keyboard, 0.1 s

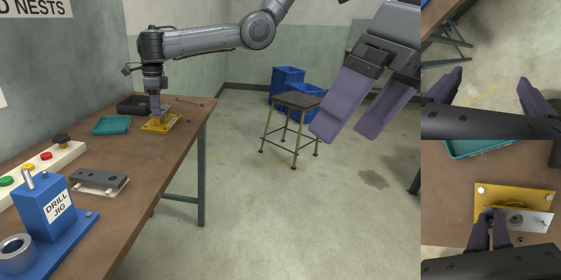R -183 294 786, 0 100 0, -8 0 100, 12. L 167 114 260, -30 95 8, 83 22 52, 94. Camera 364, 1 46 89, 100 -2 0

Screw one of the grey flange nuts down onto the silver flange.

R> w1 z15
